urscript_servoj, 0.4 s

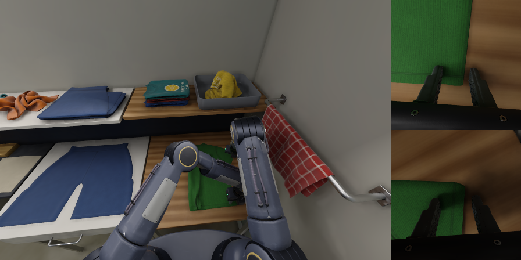R joints -11 65 -36 86 31 8 -10, 613 -309 778, 41 -17 -90, -38 -93 0, 43. L joints -38 85 28 76 -57 54 93, 314 -235 774, 0 1 -100, 0 -100 -1, 36. Torso joints 535. Base. Head -5 43. Camera 56 -8 1553, 72 -6 -69, -8 -100 0
servoj([-0.1834, 1.1361, -0.6315, 1.4957, 0.5330, 0.1361, -0.1755]) # right
rq_move(156) # right
servoj([-0.6655, 1.4896, 0.4931, 1.3272, -0.9882, 0.9419, 1.6208]) # left
rq_move(172) # left
set_torso([0.535])
set_base([0.000, 0.000, 0.0000])
set_head([-0.0816, 0.7582])

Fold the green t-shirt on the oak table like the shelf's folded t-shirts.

servoj([-0.1829, 1.1458, -0.6323, 1.4851, 0.5347, 0.1399, -0.1714]) # right
rq_move(170) # right
servoj([-0.6634, 1.4928, 0.4899, 1.3290, -0.9896, 0.9375, 1.6208]) # left
rq_move(182) # left
set_base([0.000, 0.000, -0.0001])
set_head([-0.0798, 0.7585])
